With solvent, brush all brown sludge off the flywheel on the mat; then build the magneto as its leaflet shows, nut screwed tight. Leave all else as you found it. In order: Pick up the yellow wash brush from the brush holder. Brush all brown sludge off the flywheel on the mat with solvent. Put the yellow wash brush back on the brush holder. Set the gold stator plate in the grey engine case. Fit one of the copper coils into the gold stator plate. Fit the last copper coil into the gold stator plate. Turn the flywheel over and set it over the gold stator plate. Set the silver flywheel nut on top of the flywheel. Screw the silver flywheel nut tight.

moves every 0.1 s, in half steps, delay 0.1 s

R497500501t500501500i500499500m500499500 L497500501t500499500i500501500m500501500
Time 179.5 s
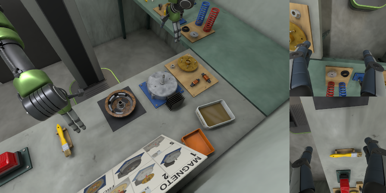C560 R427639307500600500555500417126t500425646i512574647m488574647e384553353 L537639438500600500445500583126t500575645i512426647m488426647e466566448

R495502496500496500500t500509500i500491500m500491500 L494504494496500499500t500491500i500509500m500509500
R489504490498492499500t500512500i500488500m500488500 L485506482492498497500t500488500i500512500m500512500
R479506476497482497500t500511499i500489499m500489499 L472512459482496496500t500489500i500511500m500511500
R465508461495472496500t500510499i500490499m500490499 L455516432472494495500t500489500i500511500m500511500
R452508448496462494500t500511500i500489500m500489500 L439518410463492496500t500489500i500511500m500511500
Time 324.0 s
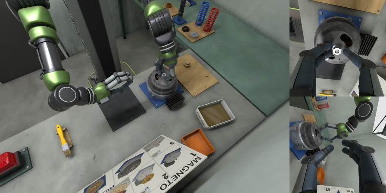C560 R484616334586496550499400493020t500481645i512518647m488519647e407559375 L524637357500600500563500423025t500522645i512479646m488480646e490569453

L501500503500360500500
L503498499499350497500
L502498501499346497500
L502498501499346497500
L501498503501344498500
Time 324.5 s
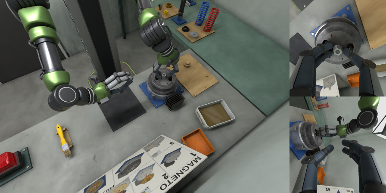C560 R484616334586496550499400493020t500481645i512518647m488519647e407559375 L524637357499600500600501504026t500522645i512479646m488479646e490564442

L499498502503344499500
L499498504503344499500
L499498504503346499500
L500498506502346501500
L501498504502346501500
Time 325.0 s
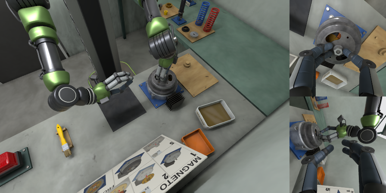C560 R484616334586496550499400493020t500481645i512518647m488519647e407559375 L523637357500600499547501588026t500522645i512479646m488479646e495553423

L501498504502346501500
L499498504502344501500
L499500504501344503500
L499500504501344503500
L497500503501346503500
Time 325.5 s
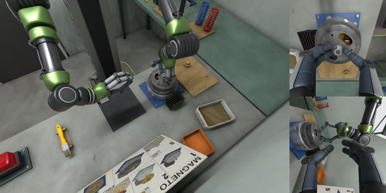C560 R484616334586496550499400493020t500481645i512518647m488519647e407559375 L523637357501600499447501585026t500522645i512479646m488479646e504545416

L497500501499346502500
L497500503499346502500
L497500503499344502500
L497500503499344502500
L497500501499344504500
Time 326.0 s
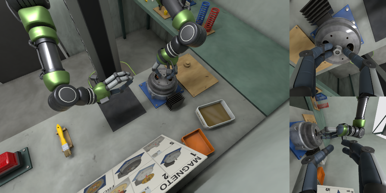C560 R484616334586496550499400493020t500481645i512518647m488519647e407559375 L523637357501600500400501498026t500522645i512479646m488479646e505556430

L497500501497346503500
L497500501497352501500
L499500502497362501500t500497500i500503500m500503500
L497500501497394501500t500496500i500504500m500504500
L498500499496428499500i500504500
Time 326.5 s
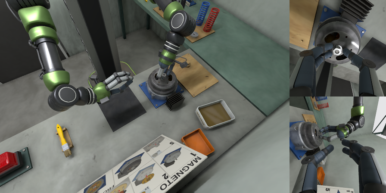C560 R484616334586496550499400493020t500481645i512518647m488519647e407559375 L523637357500600501447501415023t500520645i512480646m488480646e497566447

L498502499498462499500t500496500i500504500m500504500
Lt500496500i500504500m500504500
L499502502i500504500
Lt500499500i500501500m500501500
Lt500494497i500505498m500505498
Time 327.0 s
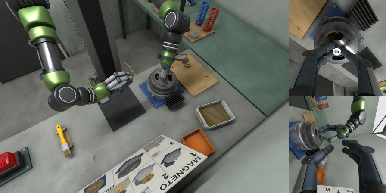C560 R484616334586496550499400493020t500481645i512518647m488519647e407559375 L523637357500600500469500405014t500515645i512485647m488484646e494568452

Lt500489495i500509496m500509497
L499502502500506500500t500489495i500510496m500509496
L499500502500540500500t500489495i500510496m500510496
L499500502500580500500t500488495i500511496
L499500502500618500500t500487494i500512495m500511496
L499500504498638499500
L499500504497650501500
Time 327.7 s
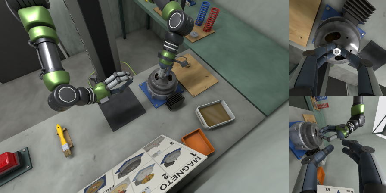C560 R484616334586496550499400493020t500481645i512518647m488519647e407559375 L523637357501600501441501420011t500514644i512486646m488486646e497566448

L499500502499654502500t500486494
L499500502501656503500
L499500502501656503500
L499500502501656503500
L501500503501656503500
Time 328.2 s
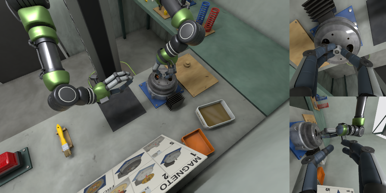C560 R484616334586496550499400493020t500481645i512518647m488519647e407559375 L523637357502600500400502508011t500514644i512486646m488486646e505556431

L501498503501656503500
L501498503502656501500
L501498503502656501500
L502498501503656499500
L500498500503656499500
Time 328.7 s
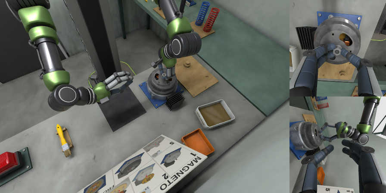C560 R484616334586496550499400493020t500481645i512518647m488519647e407559375 L523637358500600498456501590011t500514644i512486646m488486646e505545417

L500498500503656499500
L500498500501656498500
L500498500501656498500
L500498500499656496500
L501498498499656496500
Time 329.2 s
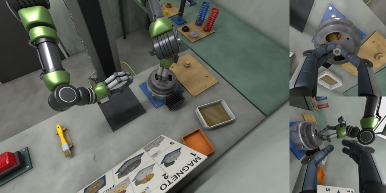C560 R484616334586496550499400493020t500481645i512518647m488519647e407559375 L524637358498600499555502584011t500514644i512486646m488486646e496553423

L499498497499658496500
L499498497499658496500
L498498499499658496500
L498498499497656497500
L498498499497650497500
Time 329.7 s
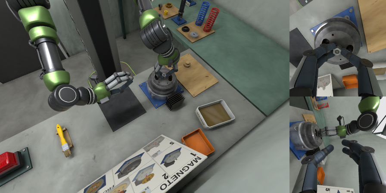C560 R484616334586496550499400493020t500481645i512518647m488519647e407559375 L524637357498600501600502495011t500514644i512486646m488486646e490564441

L498498499495638496500t500489496i500509497m500508497
L498498499495608496500t500496499i500503499m500503499
L498498499494574498500t500501500i500499500m500499500
L498498499496540499500t500502500i500498500m500498500
Lt500503500i500496500m500496500
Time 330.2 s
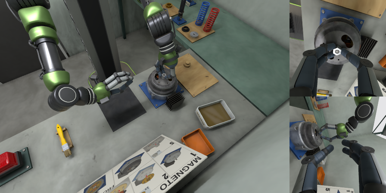C560 R484616334586496550499400493020t500481645i512518647m488519647e407559375 L524637357500600501562501422012t500515644i512486646m488486646e490568453

Lt500503500i500496500m500496500
hold
Li500498500m500497500
Lt500502500i500498500
L499500502500494500500t500503500m500498500
L499502502500460500500t500503501
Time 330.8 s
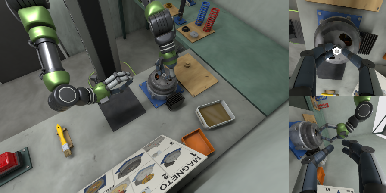C560 R484616334586496550499400493020t500481645i512518647m488519647e407559375 L524637357500600500556500417022t500519645i512481646m488481646e490569454

L499502504500420500500m500499501
L501502504500384500500
L501500503500362500500i500499500
L502498501499350497500
L502498501499346497500
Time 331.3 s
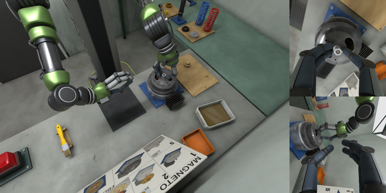C560 R484616334586496550499400493020t500481645i512518647m488519647e407559375 L524637358499600501589501454026t500522645i512480646m488479647e489567448

L502498501501344496500
L502498501501346498500
L499498502503346499500
L499498504503346499500
L499498504502346501500
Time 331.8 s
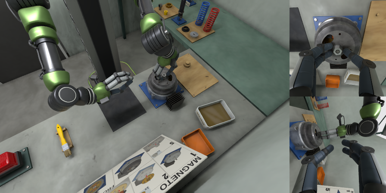C560 R484616334586496550499400493020t500481645i512518647m488519647e407559375 L524637357499600499585501553027t500522646i512479646m488479647e492558430

L501498504502346501500
L501498504502346501500
L501498504502346501500
L499498504502346501500
L499498504502344501500
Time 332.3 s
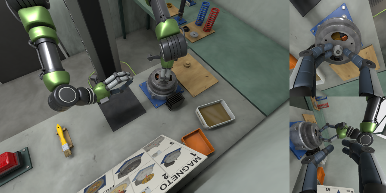C560 R484616334586496550499400493020t500481645i512518647m488519647e407559375 L523637357500600499498501600027t500522646i512479646m488479647e501545416

L499500504501344503500
L497500503501344503500
L497500503499346502500
L497500503499346502500
L497500503499346502500
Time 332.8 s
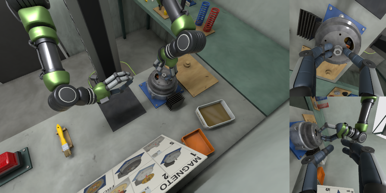C560 R484616334586496550499400493020t500481645i512518647m488519647e407559375 L523637357501600500413501549027t500522645i512479646m488479647e506550423

L497500501499346502500
L497500501499346504500
L497500501497346501500
L497500501497352501500
L497500501497362501500t500496500i500503500m500505500
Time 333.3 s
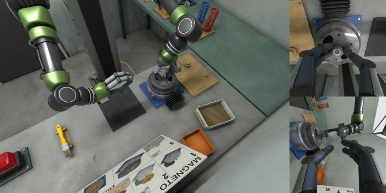C560 R484616334586496550499400493020t500481645i512518647m488519647e407559375 L523637357501600501414501450027t500522646i512479646m488479647e501562441

L497500501497394501500t500495500i500504500m500506500
L497502501497428501500t500495500m500506500
L500502500498462499500t500495500i500504500m500505499
L500502500498482499500t500496500i500504500
Li500504500m500501500
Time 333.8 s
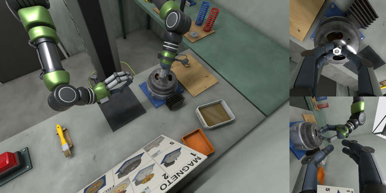C560 R484616334586496550499400493020t500481645i512518647m488519647e407559375 L523637357500600500465500406016t500517646i512483646m488485647e495567451

Lt500497499i500501500m500504499
Lt500494498i500503499m500507498
Lt500494497i500503498
L499502502500508500500t500494497i500504498m500508497
L499502502500546500500t500489495i500508497m500512496
L499500504500590500500t500486494i500511496m500514494
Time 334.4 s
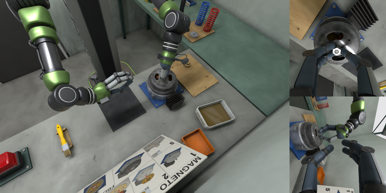C560 R484616334586496550499400493020t500481645i512518647m488519647e407559375 L523637357500600500467500406012t500514645i512485646m488485647e494568451

L499500504500624500500
L499500502500642500500
L499500502499648502500t500483492i500512495m500516493
L499500502499652502500t500481491i500514495m500517493
L499500502499652504500t500479490i500516494m500519492
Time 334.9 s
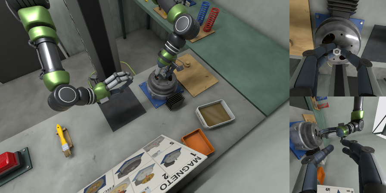C560 R484616334586496550499400493020t500481645i512518647m488519647e407559375 L523637357501600501412502452011t500514645i512486646m488486647e501562441

L499500502499652502500
L499500502501652503500
L499500502501652503500i500515493
L501500503501652503500
L501498503502652501500
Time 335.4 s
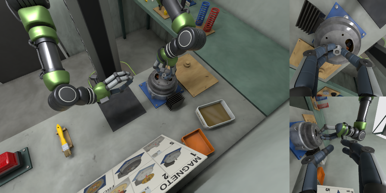C560 R484616334586496550499400493020t500481645i512518647m488519647e407559375 L523638358501600499413502549010t500514645i512486646m488487647e506550423

L501498503502652501500
L502498501503652499500
L500498500503652499500
L500498500503652499500
L500498500503652499500
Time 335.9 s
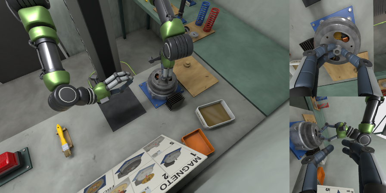C560 R484616334586496550499400493020t500481645i512518647m488519647e407559375 L524638358500600499495501600010t500514645i512486646m488487647e502546416

L500498500501652498500
L500498500501652496500
L500498500499650496500
L500498500499636496500
L500498500499618496500
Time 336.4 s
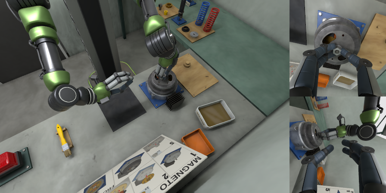C560 R484616334586496550499400493020t500481645i512518647m488519647e407559375 L524638358498600499582502558010t500514645i512486646m488487647e493557429

L498498499499602496500
L498498499499596496500
L498498499499592497500
L498498499499592497500
L498498499499592497500
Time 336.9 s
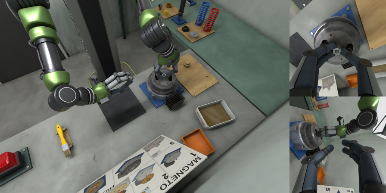C560 R484616334586496550499400493020t500481645i512518647m488519647e407559375 L524638357499600500599501489010t500514645i512486646m488487647e490565442

L497498501499588497500t500484493i500512495m500514494
L499498502499574497500t500495498i500504498m500505498
L499498504499554497500t500501500i500501500m500499500
L500498506499534497500t500502500i500499500m500497500
Lt500503500i500498500m500495500
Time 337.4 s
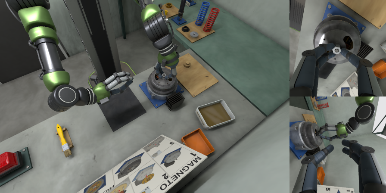C560 R484616334586496550499400493020t500481645i512518647m488519647e407559375 L524637356499600500580501440012t500515645i512484646m488488647e489568450

Lt500503500i500496500m500495500
Lt500505500m500493500
Li500497500m500495500
hold
hold
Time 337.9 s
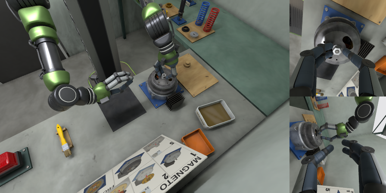C560 R484616334586496550499400493020t500481645i512518647m488519647e407559375 L524637357500600500576500434025t500521645i512480646m488480647e489568451

L499494502
L499484502
L496466505
L492450510
L486438523
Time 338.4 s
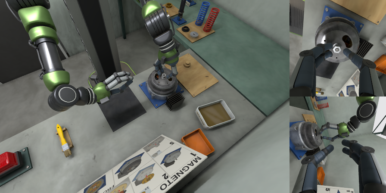C560 R484616334586496550499400493020t500481645i512518647m488519647e407559375 L524634357500600500576500434026t500522645i512479646m488479647e489568452

L478432535
L471432547
L468436551
L470448545
L478462535
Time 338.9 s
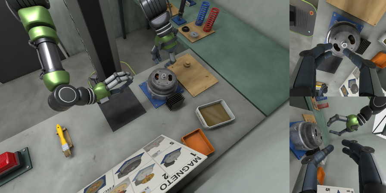C560 R484616334586496550499400493020t500481645i512518647m488519647e407559375 L519621364500600500576499434026t500522645i512479646m488479647e487570459

L486478523
L494490513
hold
hold
hold
